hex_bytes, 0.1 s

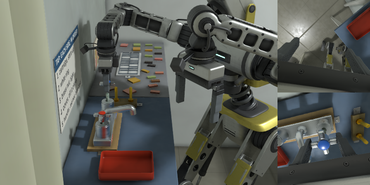R -117 571 1251, 0 100 0, 3 0 100, 57. L 139 411 773, 0 100 0, -56 0 83, 110. Base. Camera 728, 0 43 90, 100 0 0

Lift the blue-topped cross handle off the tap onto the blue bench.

7627D8760800800800931800800800800800800000800800800
